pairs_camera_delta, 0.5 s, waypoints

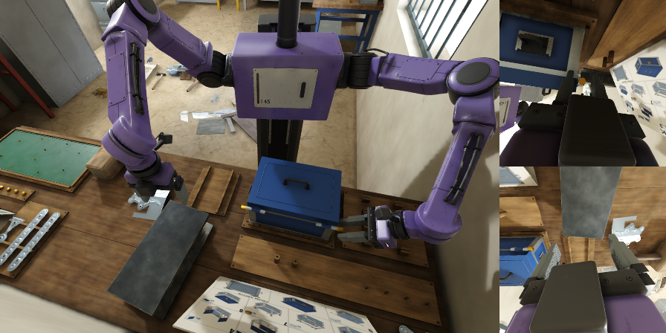R -221 81 615, 4 62 78, -99 -5 10, 94. L 265 178 660, -71 26 66, -27 76 -59, 34. Base. Camera 765, -4 -62 -78

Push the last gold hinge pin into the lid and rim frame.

R: position x=+0 y=+0 z=+0 rotation rx=+0.1 ry=+0.0 rz=+0.0 | L: position x=+18 y=-31 z=-49 | base forward=+0 left=+0 turn_left=+0.0
